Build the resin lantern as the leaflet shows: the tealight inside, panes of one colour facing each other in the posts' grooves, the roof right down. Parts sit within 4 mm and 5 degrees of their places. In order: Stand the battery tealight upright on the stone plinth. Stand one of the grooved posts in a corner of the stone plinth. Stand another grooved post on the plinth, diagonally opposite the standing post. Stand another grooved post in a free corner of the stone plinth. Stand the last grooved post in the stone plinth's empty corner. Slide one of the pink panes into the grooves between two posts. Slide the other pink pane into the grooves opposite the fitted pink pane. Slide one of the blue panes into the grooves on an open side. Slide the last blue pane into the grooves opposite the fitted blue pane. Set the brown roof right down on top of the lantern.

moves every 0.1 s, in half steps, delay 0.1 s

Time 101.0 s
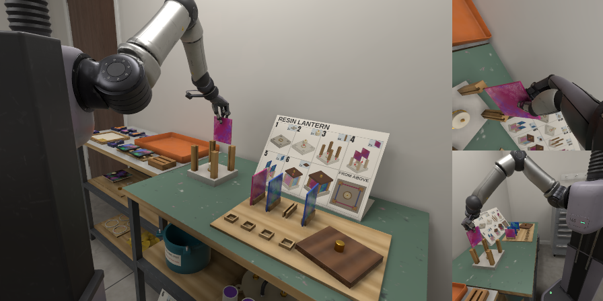C517 R498550509521597485562499579001t513534604i518547605m504547604r491534556e468463436

R498510499
hold
R497502497
hold
hold
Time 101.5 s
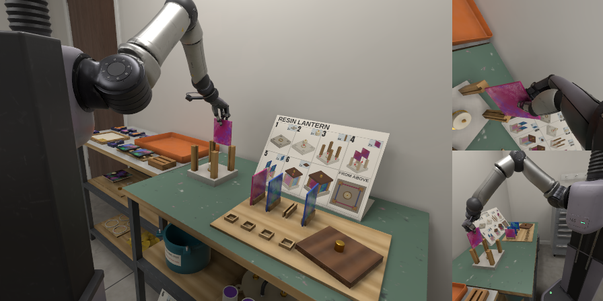C517 R498552508520597485562499579001t513534604i518547605m504547604r491534556e468463437

hold
R498512499
R498528499
R498548499498500499500
R498560499
R499570498e482538534
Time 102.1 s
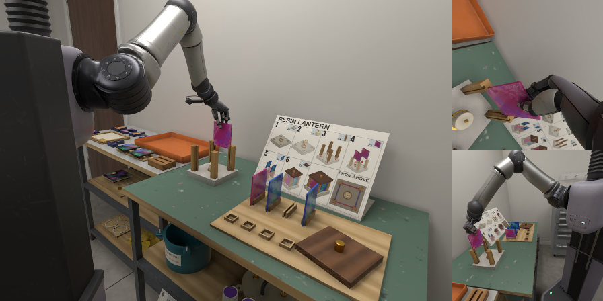C517 R498558509521597485562500579001t513534604i518547605m504547604r491534556e467467440

R499572498e479540536
R497570497e480542534
R497562497e483540530
R499550498e487534523
R498536499e489526518
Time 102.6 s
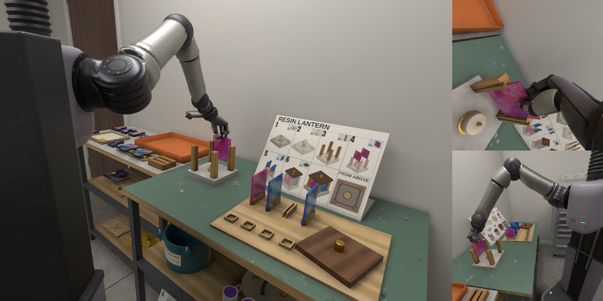C517 R498573508521597484562500579001t513534604i518547605m504547604r491534556e463476447

R498526499
R499520498
hold
hold
hold
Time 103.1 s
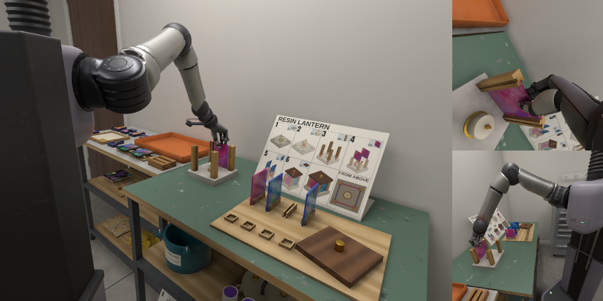C517 R498578509521597484562500579001t513534604i518547605m504547604r491534556e462479449

Rt499502499i500497499m500498499
Rt500501500i500499500m500499500
Rt500499500i500501500m500501500
Rt500499500i500503500m500503500
Rt500497500i500504500m500504500
Rt500496500i500505500m500505500
